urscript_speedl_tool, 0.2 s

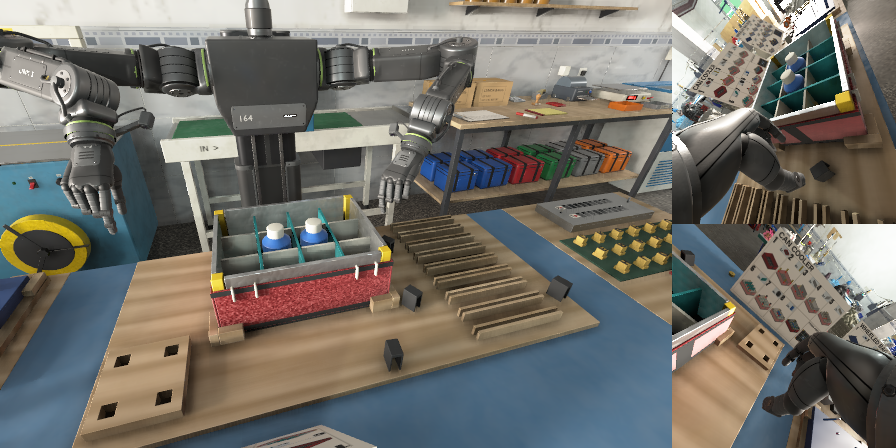R -353 276 461, 0 100 0, 28 0 -96, 32, tips 13 8 104, 13 70 105, 5 37 62, -8 34 55, -18 33 50. L 124 336 634, -1 100 0, 63 1 77, 32, tips 12 -9 105, 12 -70 106, 6 -37 62, -9 -34 55, -18 -33 50. Base. Camera 482, 1 52 85, 100 -1 0

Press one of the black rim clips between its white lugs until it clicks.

speedl(in_tool([0.000, 0.000, 0.000, 0.00, 0.00, 0.00]), a=5) # right
rq_move(153) # right
set_thumb([0.000, 0.000, 0.000]) # right
set_index([0.000, 0.000, 0.000]) # right
set_middle([0.000, 0.000, 0.000]) # right
set_ring([0.000, 0.000, 0.000]) # right
set_little([0.000, 0.000, 0.000]) # right
speedl(in_tool([-0.002, 0.001, 0.037, 0.00, 0.00, 0.00]), a=5) # left
rq_move(152) # left
set_thumb([0.000, 0.000, 0.000]) # left
set_index([0.000, 0.000, 0.000]) # left
set_middle([0.000, 0.000, 0.000]) # left
set_ring([0.000, 0.000, 0.000]) # left
set_little([0.000, 0.000, 0.000]) # left
set_base([0.000, 0.000, 0.00])
